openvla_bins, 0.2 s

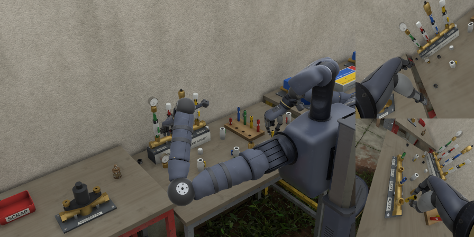R 451 65 1879, 5 87 50, -99 10 -8, 3, tips 15 33 124, 16 58 126, 6 45 63, -10 42 56, -22 42 51. L 1 81 1624, 8 86 50, 53 39 -75, 96, tips 15 12 123, 21 -106 124, 4 -106 125, -13 -107 122, -28 -104 102. Base. Camera 1173, -8 -86 -50

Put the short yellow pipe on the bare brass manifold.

130 135 128 128 128 128 0 128 128 128 128 128 128 128 128 128 128 128 128 128 128 128 128 128 128 128 128 128 255 128 128 128 128 128 128 128 128 128 128 128 128 128 128 128 128 128 128
